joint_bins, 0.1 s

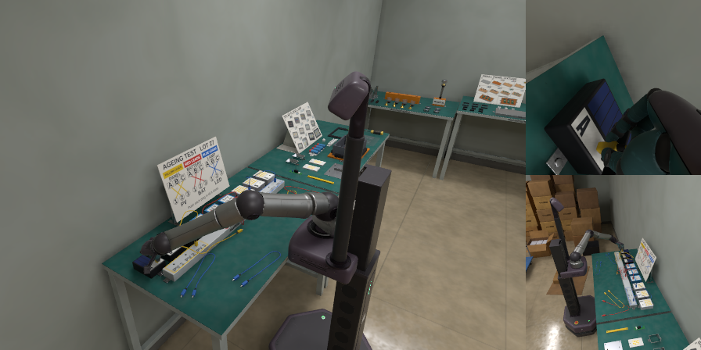R joints -60 72 -31 53 -23 43 51, 625 404 63, 15 -42 -89, 98 18 7, 0, tips 14 40 123, 15 60 126, 7 45 63, -10 43 56, -22 42 51. Torso joints 684. Base. Camera -328 1086 1040, 47 -75 -47, -85 -53 0

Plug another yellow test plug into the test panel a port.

129 127 129 126 128 130 126 0 128 128 128 128 128 128 128 128 128 128 128 128 128 128 128 128 128 128 128
